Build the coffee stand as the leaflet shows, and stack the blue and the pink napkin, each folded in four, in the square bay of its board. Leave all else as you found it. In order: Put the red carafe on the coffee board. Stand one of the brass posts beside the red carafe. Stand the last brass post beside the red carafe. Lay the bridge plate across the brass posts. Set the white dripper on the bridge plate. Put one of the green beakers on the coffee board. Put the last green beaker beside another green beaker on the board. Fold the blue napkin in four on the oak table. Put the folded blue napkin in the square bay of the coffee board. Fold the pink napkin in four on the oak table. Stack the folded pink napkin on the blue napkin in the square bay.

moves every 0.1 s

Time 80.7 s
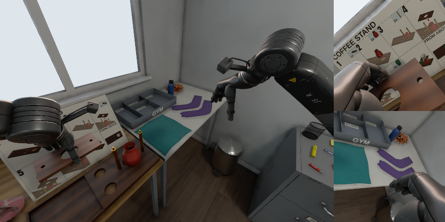C534 R550560345500600500485500599096t515488623i521606624m504606625r487607622l472604602e614554293 L422587317501600501575500434085t515502624i521403626m504403625r488403621l472406607e388509249

hold
Lt501472500r500506501
hold
hold
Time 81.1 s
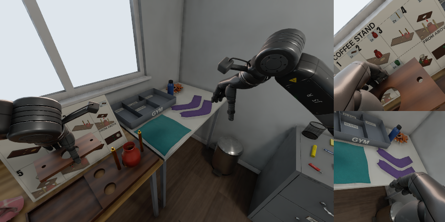C534 R550560345500600500485500599096t515488623i521606624m504606625r487607622l472604602e614554293 L422587317500600501575501434085t516502624i521403626m504403625r488403621l472406607e387509249

B500500499
B500500492
B500500477
B500500459
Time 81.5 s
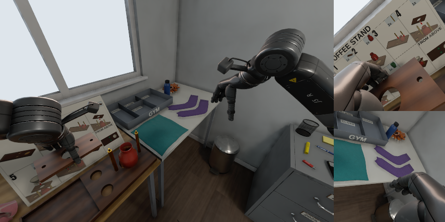C534 R550560345500600500485500599096t515488623i521606624m504606625r487607622l472604602e614554293 L423587317500600501575500434085t516502624i521403626m504403625r487403621l472406607e388509249

B500500445
B500500436
B500500432
B500500436
